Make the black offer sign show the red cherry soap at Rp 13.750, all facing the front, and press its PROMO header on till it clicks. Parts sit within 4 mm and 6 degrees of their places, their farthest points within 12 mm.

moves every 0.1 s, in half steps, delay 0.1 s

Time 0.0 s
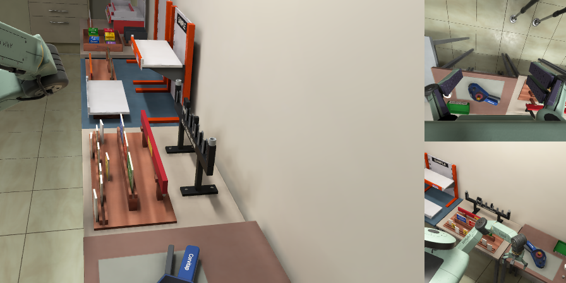C527 R411601392500600500459500591120e415582472

hold
B504502500
B514508500
B527515500
B540522500
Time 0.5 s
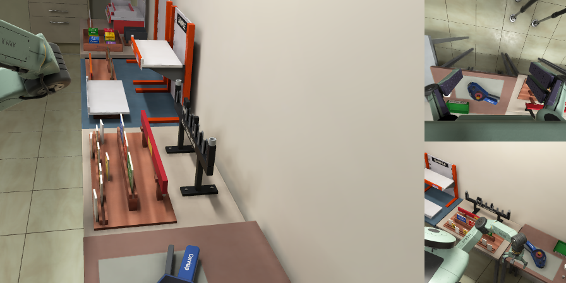C527 R414601396500600500459500591120e419582477

B549527500
B554530499
B554530499
B550528500
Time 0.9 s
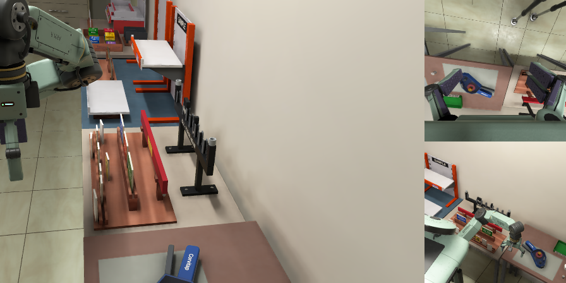C527 R427601413500600500459500591120e429582490

B542523500
B531517500
B517510500
hold
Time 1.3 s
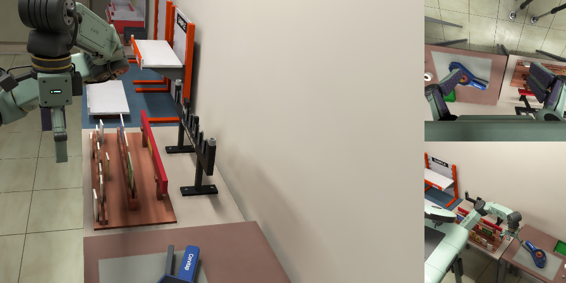C527 R438601428500600500459500591120e442582507

hold
hold
hold
hold
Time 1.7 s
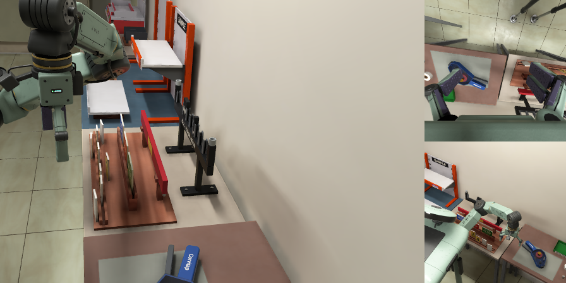C527 R438601428500600500459500591120e442582508

hold
hold
R503508521500498500460
R503516547500494500460
R507524576500484500460
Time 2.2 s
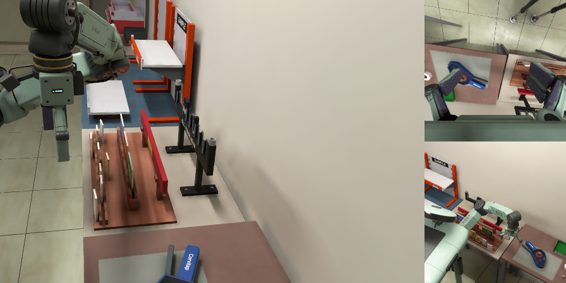C527 R438602431500600500458500591119e443583513

R508528590500474500460
R509532597500468500460
R508530593501464502460e464496609
R508530590501462502460e455490607
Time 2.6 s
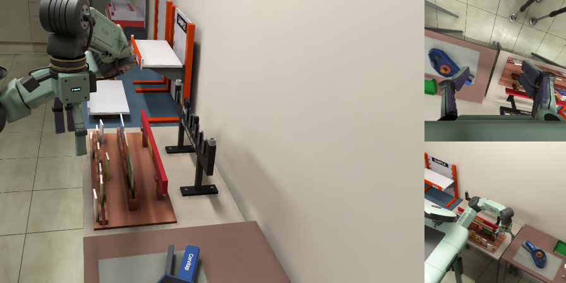C527 R440607447501600500445501584094e442586528

R508530593501462502460
R507530591500464500460
R508530593501462502460
R508530593501462502467
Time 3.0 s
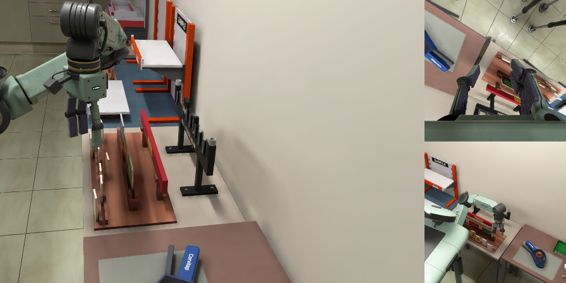C527 R441613466501600500425501566057e433587549

R508530593501462502500e434510586
R508530593500462500500e418498583
R507528591500462500500e419502574
R508528590500464500500
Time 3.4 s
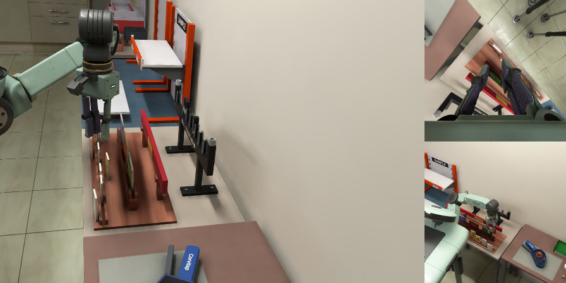C527 R443620487500600499409500540024e416590570

R511532593501462502500e428522561
R508532593501462502500e414500553
R507530591503462500500e410496548
R507528591502464499500e420508542
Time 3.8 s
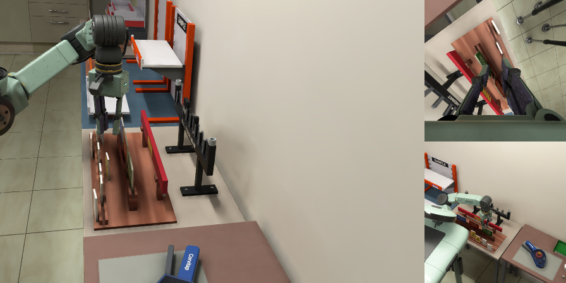C527 R445626504499600499402500518024e404593579

R508532590500464500500
R510534592500462500500
R507536589502464499500e427506523
R508542590502468499500e422494517
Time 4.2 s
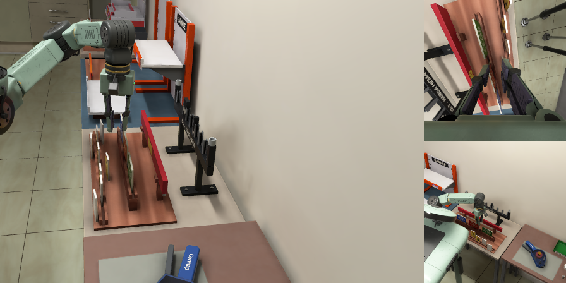C527 R447633525500600499401500488024e385597589

R507550589503474500500e434504515
R506550569500484500500
R504542539500494500500
R502524514
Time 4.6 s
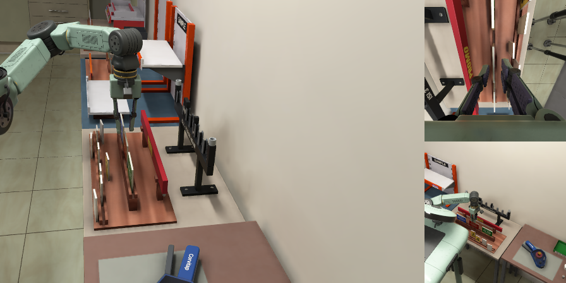C527 R448642539500600499404500473024e376598591

R500510503
hold
R500500500
R500502500
R500512500
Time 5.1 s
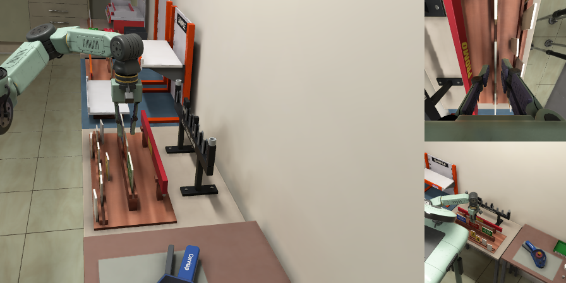C527 R448645541500600500404500473024e375600592

R500526500
R500538500
R500542500
R500532500
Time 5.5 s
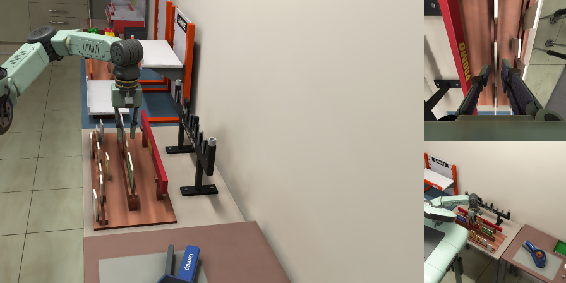C527 R448650542500600500404500473024e375602592

R500522500500500500476
R500510500
R500506500
hold
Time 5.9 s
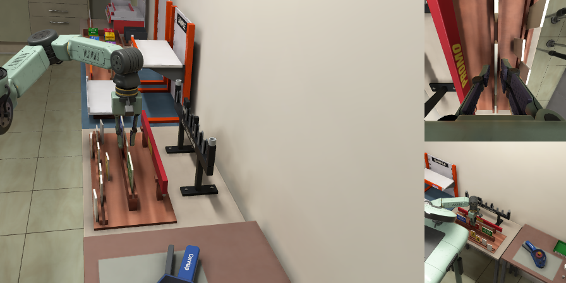C527 R448655541500600500404500473019e375605593

hold
hold
hold
hold
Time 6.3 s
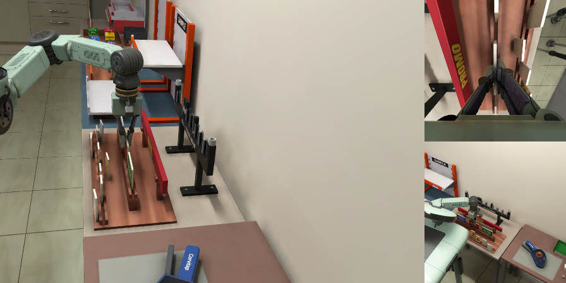C527 R448655542500600500404500473004e375605593

R500480500
R500458500
R500430500
R501410502
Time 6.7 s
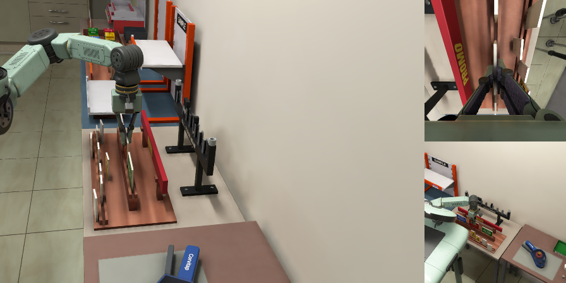C527 R448651542500600500404500473004e375603593

R510398518
R521400537
R535416560
R545434577
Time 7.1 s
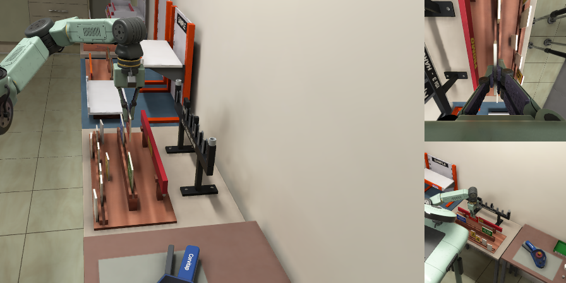C527 R450632545500600500404500473004e375595590

R551448591
R554458594
R555464595
R556466597
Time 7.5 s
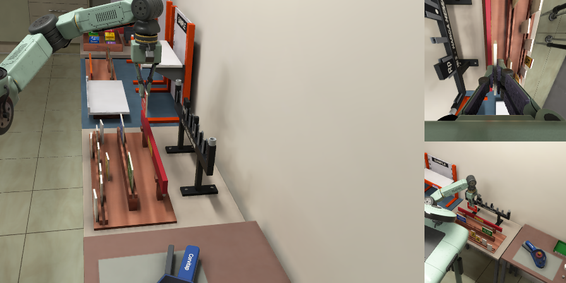C527 R460620562499600499404499473004e380592588

R558468595
R562470597
R567478590
R569490578
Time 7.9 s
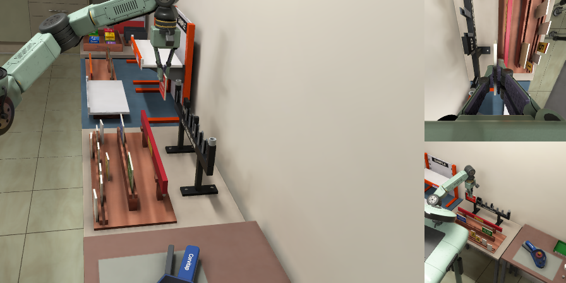C527 R472613581499600498404499473004e390589584

R562504555
R550514531
R527514514
hold
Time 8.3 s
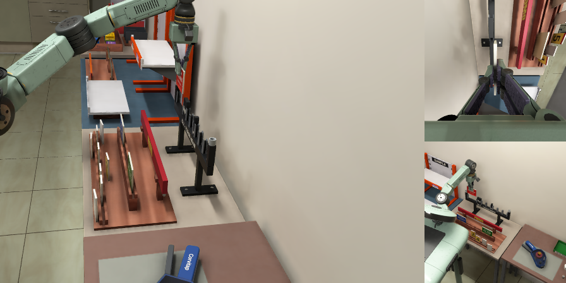C527 R485613593499600499404499473004e405589577

R501502502
hold
R502502499
R500510500
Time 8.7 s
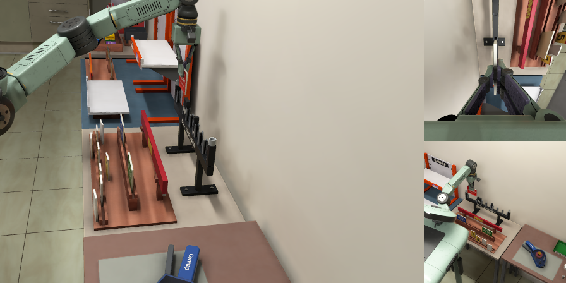C527 R485613593500600500404500473004e405589578

R497520500502500499500
R498528501
R500534500
R500540500
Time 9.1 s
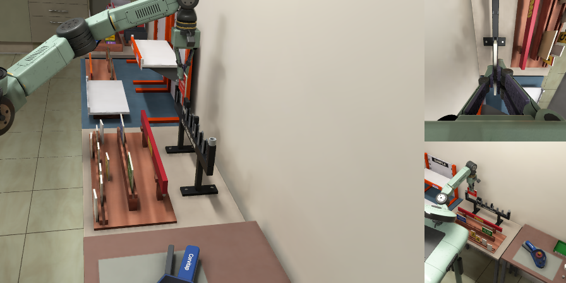C527 R485617593500600501404501473004e403591579

R500544500
R500542500
R498540501
R500530500
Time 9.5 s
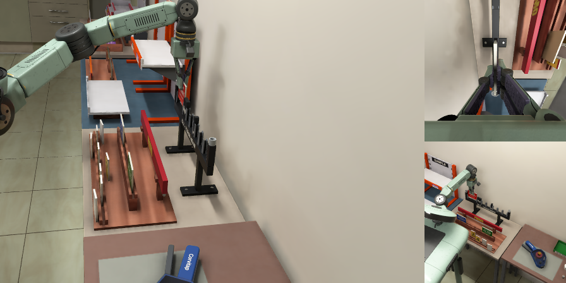C527 R485626593500600500404500473004e400596583

R501520502
R501508502
hold
hold
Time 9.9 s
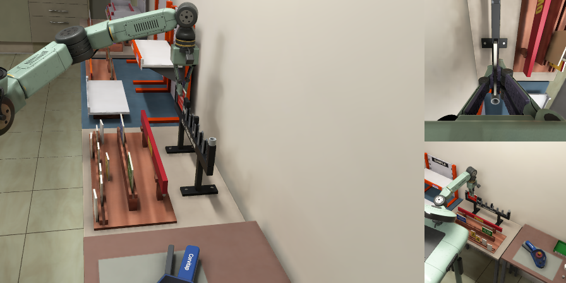C527 R485630593500600500404500473004e400598584

R500500500500500500518
hold
hold
hold
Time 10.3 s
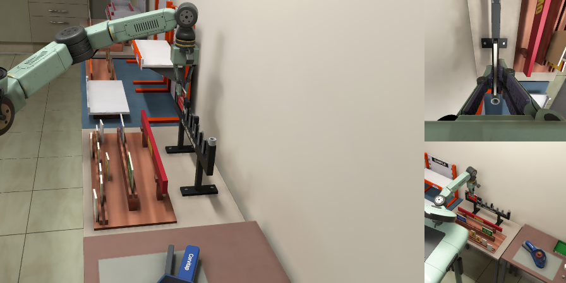C527 R485630593500600500404500472013e400598584

hold
hold
R498488501
R500464500
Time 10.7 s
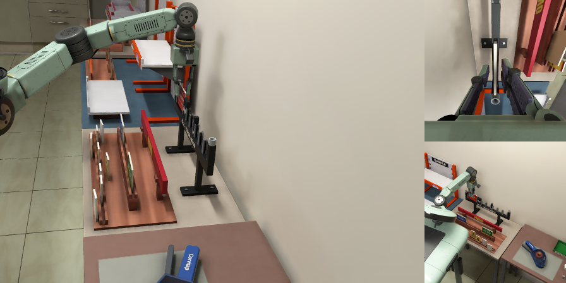C527 R485630593500600500404500473024e400598584

R495442494
R486432480
R469450458
R449478431500498500500
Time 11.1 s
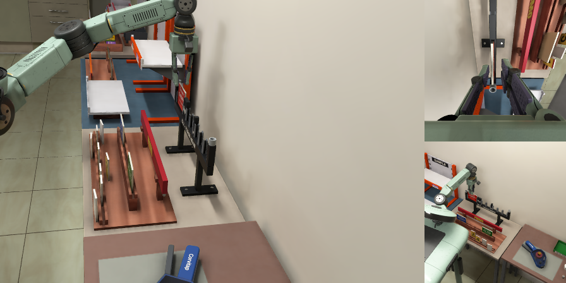C527 R483618591501600500404501472024e401593581

R434510417500496500500
R429528411498496501500
R431536409498496501500
R431538407498496501500
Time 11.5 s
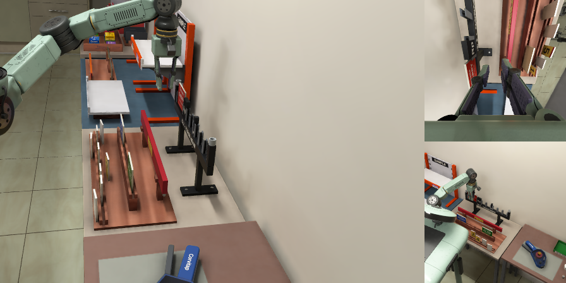C527 R470620574501600501404501470024e388592586

R428538406498496501500
R429538408497496503500
R431540409496496501500
R431544409496496501500
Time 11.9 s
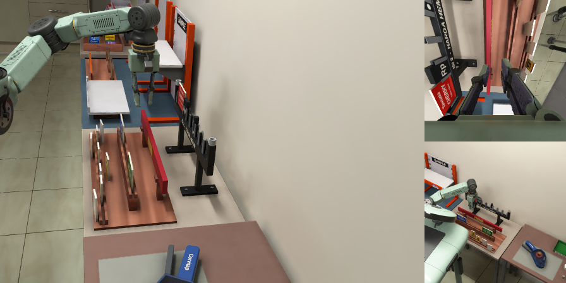C527 R456628555501600501405501468024e378594589

R433546412497496503500
R433556412497496503500
R441568422498496501500
R453582435
